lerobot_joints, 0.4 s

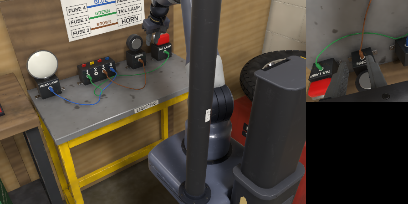R joints 18 33 76 9 51 -23, 601 -152 1035, 37 0 -93, 0 100 0, 32. Torso joints 499. Base. Camera -443 515 1541, 70 -44 -56, -55 -83 -4
{"j1.pos": 18.5, "j2.pos": 32.8, "j3.pos": 75.6, "j4.pos": 9.0, "j5.pos": 51.0, "j6.pos": -22.6, "grip.pos": 29, "t1.pos": 498.8, "forward.pos": 0.0, "left.pos": 0.0, "turn_left.pos": 0.0}

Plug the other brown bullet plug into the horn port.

{"done": true}
